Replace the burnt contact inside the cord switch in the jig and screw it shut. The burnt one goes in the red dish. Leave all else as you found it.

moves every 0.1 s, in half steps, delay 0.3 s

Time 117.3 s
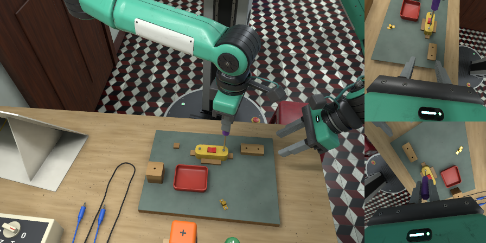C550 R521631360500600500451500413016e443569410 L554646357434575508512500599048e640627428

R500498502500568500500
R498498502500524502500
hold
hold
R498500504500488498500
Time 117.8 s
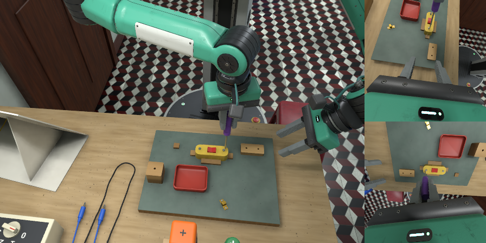C550 R521632360500600500400500490016e443573410 L554646357434575508512500599048e640627428

R498502504500480498500
R496502502500486500500
R494500500500494500500
R494500500
R494500500498496500500
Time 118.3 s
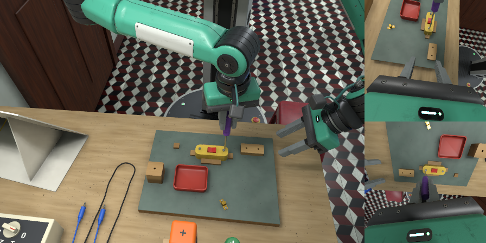C550 R521632360500600500401500485016e443572410 L554646357434575508512500599048e640627428

R498500502498482500500
R502502506500460500500
R502500506500428500500
R500500504500402500500
R500500504500392500500
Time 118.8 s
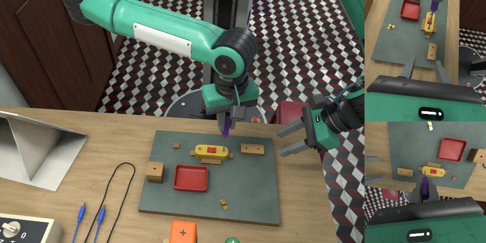C550 R520632359500600500402500479016e443572410 L554646357434575508512500599048e640627428

R500500504500390498500
R500500504502388498500
R500500504502388500500
R500502504500390500500
R498500504500390498500
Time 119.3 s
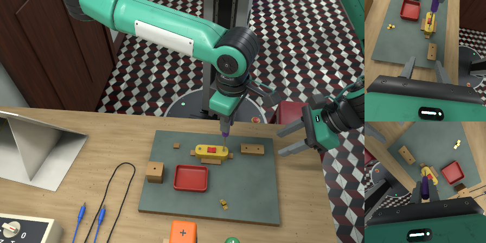C550 R521632360500600500456500410016e443569410 L554646357434575508512500599048e640627428

R498500504500388498500
R498500504500388500500
R498500504500390500500
R498498504502404500500
R498492502502472500500
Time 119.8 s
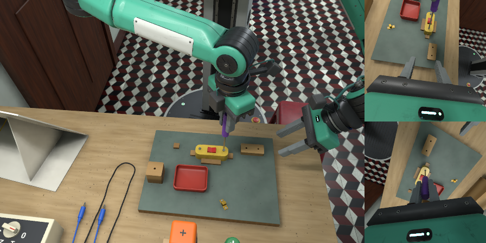C550 R521632360500600500557500418016e443567410 L554646357434575508512500599048e640627428

R498488502500540500500
R496486504500544500500
R492488504500518500500
hold
hold
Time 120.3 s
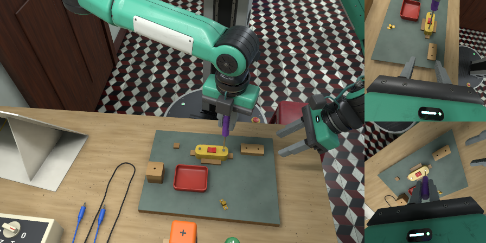C550 R521631360500600500587500451016e443565409 L554646357434575508512500599048e640627428

hold
R496474504
R490450510
R462440530
R432444549 L496496504
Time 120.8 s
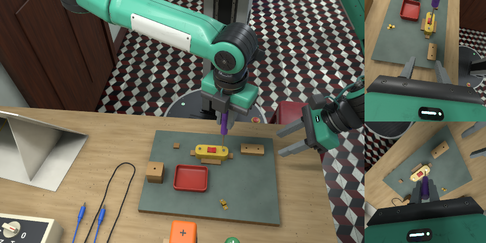C550 R520630360500600501583500445016e442565409 L554646357434575508512500599048e640627428

R407456563 L476498506
R397468569 L452498508
R395474571 L424500511
R395476573 L404500513e436526473
R395476573 L390502515e422530471
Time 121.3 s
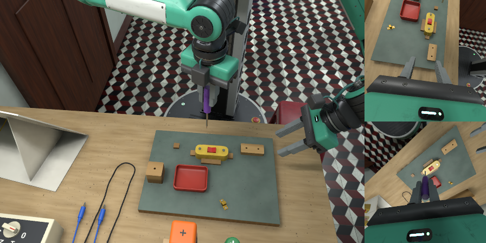C550 R507617369500600500583500445016e426557414 L552646357434575508512500599048e639628427

R395474573 L388502515e420526471
R399474571 L402504515e430522475
R405476567 L420508513e440518483
R423480555 L440516509
R446486539 L458518508
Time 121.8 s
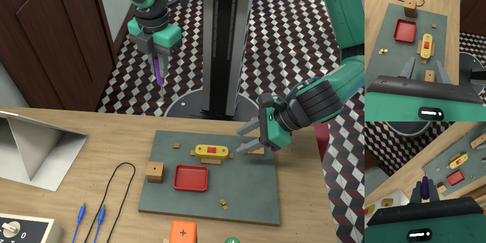C550 R479610388500600500583500445016e397553433 L526647360434575508512500599048e623634421

R474492520 L480512504
R494496506
L502500500
hold
hold
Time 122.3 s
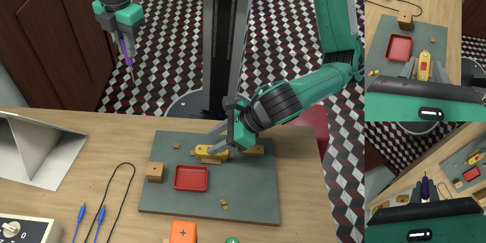C550 R461606400500600500583500445016e383551449 L511650362434575508512500599048e612637419

hold
hold
R502500502
hold
hold
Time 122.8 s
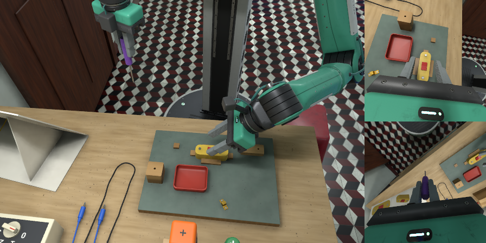C550 R461606400500600500583500445016e383551449 L511651362434575508512500599048e612638419

hold
L500510504500500500497
L500524506
L500528506
L500524504
L500518502
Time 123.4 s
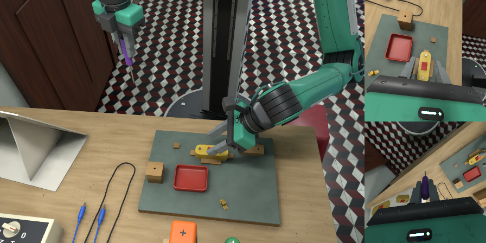C550 R461606400500600500583500445016e383552449 L511652362434575508512500599045e612638419

L502512502
L502506502
L500502502500498500460
L500500502500498500460
L500498502498500500464
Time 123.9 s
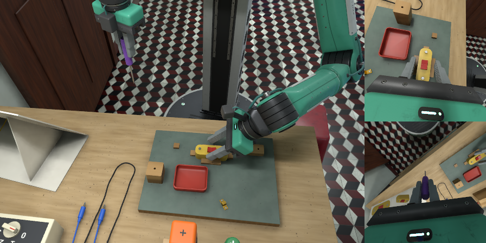C550 R461606400500600500583500445016e383552449 L511658362434575508512500599045e613639421

hold
hold
hold
hold
hold
